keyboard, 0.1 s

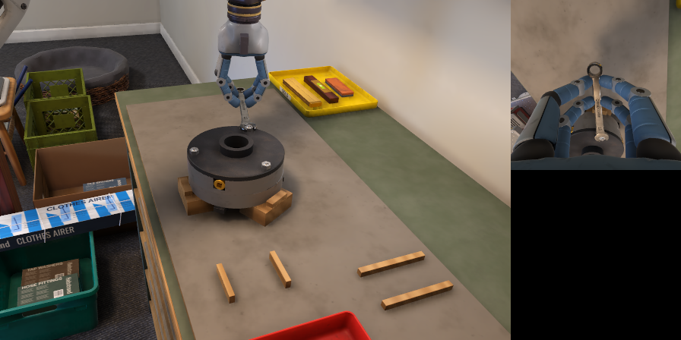R -12 371 805, -1 100 0, 100 1 5, 7, tips 18 -11 146, 18 12 146, -18 14 146, -18 -9 146. Base. Camera 483, 2 56 83, 100 -4 0

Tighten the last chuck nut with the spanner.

> f1 x7
